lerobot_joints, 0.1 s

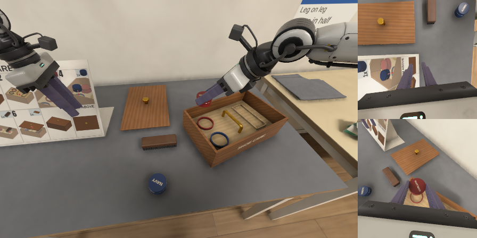R joints 115 47 -111 108 -79 45 8, 536 -90 185, 38 48 -79, 78 -63 0, 54. L joints 110 60 -103 85 -73 89 -52, 502 355 159, 4 -17 -98, -97 -24 0, 30. Torso joints 303. Base. Head 0 46. Camera 151 0 473, 69 0 -72, 0 -100 0
{"right_j1.pos": 115.5, "right_j2.pos": 46.5, "right_j3.pos": -110.8, "right_j4.pos": 107.6, "right_j5.pos": -78.9, "right_j6.pos": 45.5, "right_j7.pos": 7.9, "right_grip.pos": 42, "left_j1.pos": 110.1, "left_j2.pos": 60.4, "left_j3.pos": -102.9, "left_j4.pos": 85.0, "left_j5.pos": -72.6, "left_j6.pos": 89.5, "left_j7.pos": -51.6, "left_grip.pos": 24, "t1.pos": 303.4, "forward.pos": 0.0, "left.pos": 0.0, "turn_left.pos": 0.0, "pan.pos": 0.0, "tilt.pos": 46.1}

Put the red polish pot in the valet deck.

{"right_j1.pos": 115.5, "right_j2.pos": 46.3, "right_j3.pos": -110.8, "right_j4.pos": 107.5, "right_j5.pos": -78.9, "right_j6.pos": 45.6, "right_j7.pos": 8.0, "right_grip.pos": 35, "left_j1.pos": 110.0, "left_j2.pos": 60.6, "left_j3.pos": -102.9, "left_j4.pos": 85.1, "left_j5.pos": -72.7, "left_j6.pos": 89.4, "left_j7.pos": -51.7, "left_grip.pos": 24, "t1.pos": 303.5, "forward.pos": 0.0, "left.pos": 0.0, "turn_left.pos": -2.3, "pan.pos": 0.0, "tilt.pos": 46.1}
